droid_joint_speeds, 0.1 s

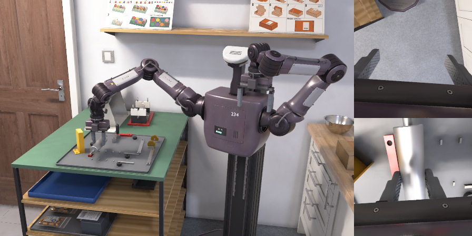R joints -6 123 -18 87 -67 34 64, 373 -601 73, 0 0 -100, -44 90 0, 39. L joints 8 146 29 112 82 115 -63, 260 163 384, 0 0 -100, 0 100 0, 110. Torso joints 631. Base. Camera 1506 654 779, -78 -53 -33, -57 82 2

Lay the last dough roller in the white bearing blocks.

[0.69, 0.24, -0.62, 0.05, -0.23, 0.22, -0.51, 0.73, -0.02, 0.02, 0.01, -0.02, 0.01, -0.01, 0.01, 0.00, 0.000, 0.000, 0.000, 0.00]
